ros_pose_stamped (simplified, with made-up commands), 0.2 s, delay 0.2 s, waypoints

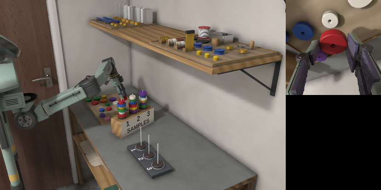R 839 167 98, 28 -18 -94, 56 83 1, 48. Base. Camera 206 -1404 822, 41 82 -39, 89 -45 -2
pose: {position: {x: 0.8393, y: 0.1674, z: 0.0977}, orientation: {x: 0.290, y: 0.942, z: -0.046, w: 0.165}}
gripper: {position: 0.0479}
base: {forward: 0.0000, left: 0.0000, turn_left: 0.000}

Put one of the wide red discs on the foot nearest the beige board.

pose: {position: {x: 0.7570, y: 0.0797, z: 0.1219}, orientation: {x: 0.268, y: 0.949, z: -0.047, w: 0.159}}
gripper: {position: 0.0387}
base: {forward: 0.0001, left: -0.0003, turn_left: 0.000}
